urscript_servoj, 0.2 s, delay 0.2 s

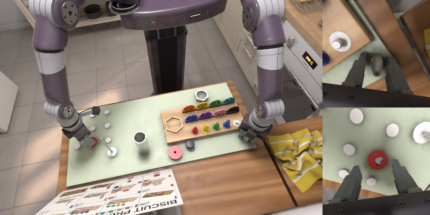R joints 33 63 23 65 0 29 27, 454 -446 67, 1 0 -100, 87 50 0, 58. L joints 0 81 14 45 0 40 -45, 576 186 28, 0 0 -100, 71 70 1, 38. Torso joints 897. Base. Camera 824 -169 776, -53 5 -85, 19 98 -6
servoj([0.5809, 1.0925, 0.4049, 1.1284, 0.0039, 0.5056, 0.4642]) # right
rq_move(98) # right
servoj([-0.0054, 1.4063, 0.2511, 0.7869, -0.0033, 0.6900, -0.7840]) # left
rq_move(152) # left
set_torso([0.897])
set_base([0.000, 0.000, 0.0000])

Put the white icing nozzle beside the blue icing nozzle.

servoj([0.5808, 1.0936, 0.4042, 1.1274, 0.0038, 0.5067, 0.4645]) # right
servoj([-0.0055, 1.4145, 0.2467, 0.7798, -0.0047, 0.6927, -0.7829]) # left
rq_move(212) # left
set_base([0.000, 0.000, -0.0001])
